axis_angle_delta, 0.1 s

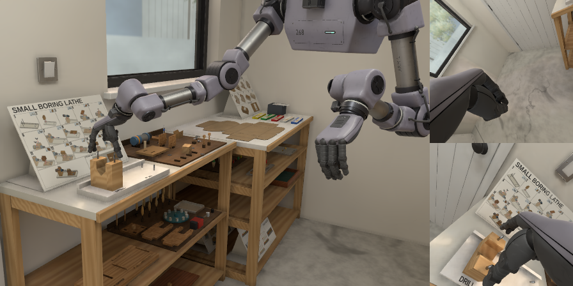R 652 -322 140, -2 -2 -100, 46 -89 1, 96, tips 15 -11 123, 26 104 125, 5 104 125, -11 40 66, -27 38 59. L 345 322 213, -3 16 -99, -100 5 4, 0, tips 15 -41 124, 21 -51 125, 5 -50 125, -11 -51 122, -29 -52 109. Base. Camera 1068 859 493, -56 -79 -25, -82 57 4

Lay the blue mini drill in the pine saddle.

right position: 0.0 0.0 0.1; rotation: -0.42 0.88 -0.21 0.1; thumb: 0.0 0.0 0.0; index: 0.0 -0.1 0.0; middle: 0.0 0.0 0.0; ring: 0.0 0.0 0.0; little: 0.0 0.0 0.0
left position: 0.0 0.0 0.0; thumb: 0.0 -0.3 -0.2; index: 0.0 0.3 -0.1; middle: 0.0 0.1 0.0; ring: 0.0 0.0 0.0; little: 0.0 0.0 0.0
base: 0.0 0.0 0.0
